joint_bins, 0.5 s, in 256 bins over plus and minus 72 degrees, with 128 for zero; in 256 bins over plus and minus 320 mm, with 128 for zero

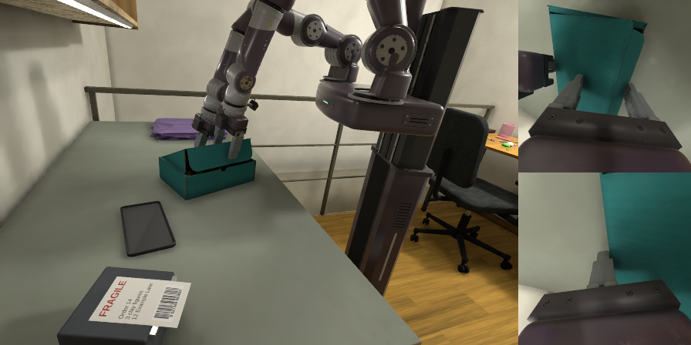R joints -19 72 -8 94 -34 4 6, 545 -36 70, 30 6 -95, -69 70 -18, 0. L joints -13 21 58 81 46 12 10, 436 67 126, 17 -19 -97, -64 72 -26, 74. Torso joints 796. Base. Camera 347 888 413, -3 -92 -40, -100 -1 9

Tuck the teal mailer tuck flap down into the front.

128 128 128 128 128 128 128 0 128 132 135 119 132 127 124 200 128 128 128 128
